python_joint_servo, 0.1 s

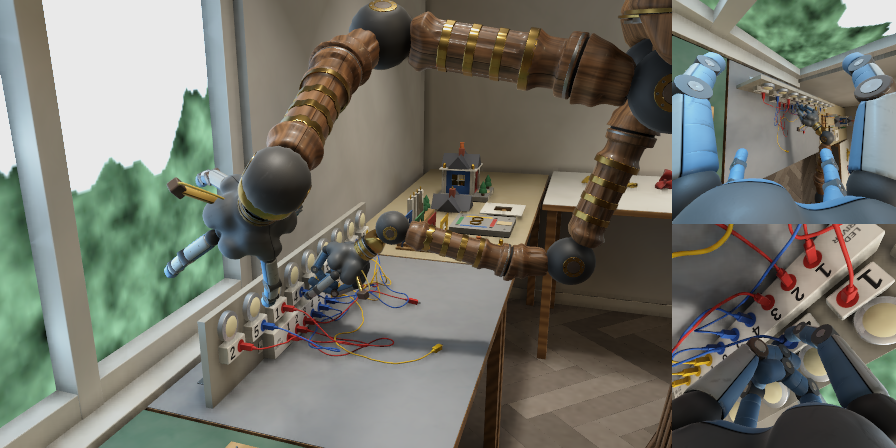R joints -30 14 20 92 -9 -55 5, 832 -95 115, 76 6 -65, 65 6 76, 0, tips 0 18 152, 18 -4 179, 0 -24 110, -8 -4 175. L joints -5 103 112 104 -61 -114 57, 703 455 439, 61 -61 -51, 56 -13 82, 195, tips 0 110 179, 110 0 179, 0 -110 179, -110 0 179. Torso joints 423. Base. Camera 186 1276 747, 37 -88 -29, -93 -38 -3
right.servo_j([-0.518, 0.237, 0.344, 1.607, -0.158, -0.967, 0.085])
right.gripper.move(0.000)
right.move_thumb(0.000, 0.018, 0.152)
right.move_index(0.018, -0.004, 0.179)
right.move_middle(0.000, -0.024, 0.110)
right.move_ring(-0.008, -0.004, 0.175)
left.servo_j([-0.083, 1.798, 1.947, 1.818, -1.067, -1.983, 1.002])
left.gripper.move(0.195)
left.move_thumb(0.000, 0.110, 0.179)
left.move_index(0.110, 0.000, 0.179)
left.move_middle(0.000, -0.110, 0.179)
left.move_ring(-0.110, 0.000, 0.179)
torso.move(0.423)
base.move(0.000, 0.000, 0.000)

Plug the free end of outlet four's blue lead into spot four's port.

right.servo_j([-0.515, 0.246, 0.345, 1.595, -0.163, -0.961, 0.086])
right.move_thumb(0.000, 0.023, 0.148)
right.move_index(-0.001, 0.000, 0.169)
right.move_middle(0.000, -0.026, 0.114)
right.move_ring(0.008, 0.000, 0.164)
left.servo_j([-0.083, 1.797, 1.947, 1.816, -1.066, -1.982, 1.004])
